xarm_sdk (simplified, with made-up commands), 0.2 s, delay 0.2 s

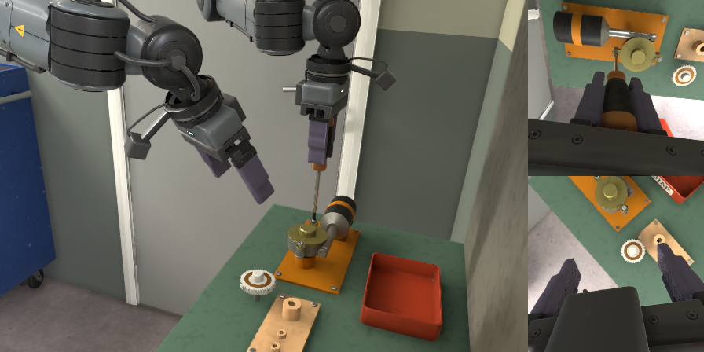R 272 -93 202, 27 44 -85, 85 -52 0, 94. L 346 70 199, 0 1 -100, -6 -100 -1, 28. Base. Camera 505 -635 461, -32 86 -40, 93 36 5
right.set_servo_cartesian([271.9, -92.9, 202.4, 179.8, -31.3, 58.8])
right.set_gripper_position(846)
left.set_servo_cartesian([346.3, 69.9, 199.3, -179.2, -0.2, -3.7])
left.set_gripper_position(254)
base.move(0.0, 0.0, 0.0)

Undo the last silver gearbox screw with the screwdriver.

right.set_servo_cartesian([272.2, -93.0, 202.5, 179.8, -31.4, 58.8])
right.set_gripper_position(850)
left.set_servo_cartesian([347.6, 70.7, 201.8, -179.4, 0.0, -46.8])
left.set_gripper_position(0)
base.move(0.1, 0.1, 0.0)
